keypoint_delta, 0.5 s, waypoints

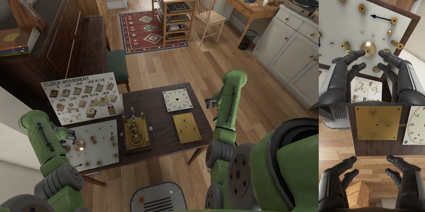R 303 648 403, 0 100 0, -22 0 98, 69, tips 18 -43 147, 18 42 147, -18 42 147, -18 -42 146. L -502 746 268, 1 100 1, -87 1 -49, 29, tips 18 22 147, 18 -22 146, -18 -22 146, -18 22 146. Base. Camera 857, 0 82 57, 100 0 0

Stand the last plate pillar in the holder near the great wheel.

R499500500502499496500500504t500500500i500500500m500500500r500500500 L428516451496499493501500504t500500500i500499500m500501500r500500500 B500500500
